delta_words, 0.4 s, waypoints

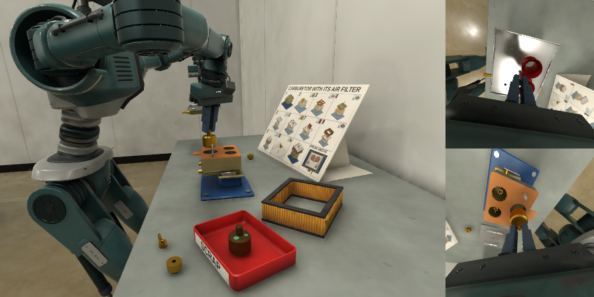R -46 122 711, -17 96 20, -76 0 -65, 11. L -84 51 1118, 0 100 -1, 100 0 8, 5. Base. Camera 295, -1 25 97, 100 5 0

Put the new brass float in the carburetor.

R down 6 tipaway 0 close 4 L left 1 up 1 near 1 tipaway 0 close 5 B500500500
